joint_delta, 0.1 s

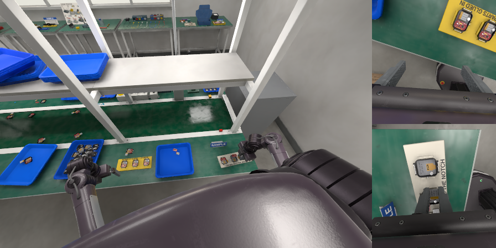R joints -20 26 29 85 -72 -56 145, 279 -464 52, 0 0 -100, -99 17 0, 16. L joints -3 -1 18 95 -10 -92 -8, 420 321 107, 0 0 -100, 0 -100 0, 110. Torso joints 874. Base. Camera 122 -27 826, 55 -21 -81, -35 -94 0

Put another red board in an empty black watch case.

R499503477481547506466497 B500500500
